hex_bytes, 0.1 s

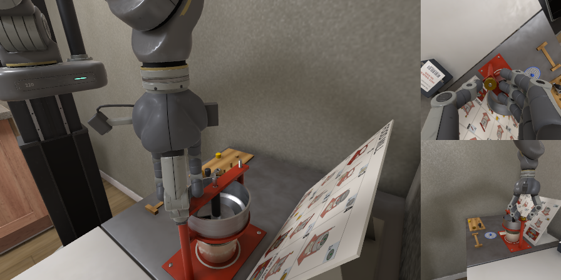R -60 229 290, -1 100 0, -13 0 99, 34, tips 0 -29 176, 30 27 178, 0 28 178, -30 27 178. Base. Camera 426, -2 41 91, 100 5 0

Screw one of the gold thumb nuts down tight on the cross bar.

8007F67FD7FC7FA5A1C63800800800800800800800800800800800800800800800
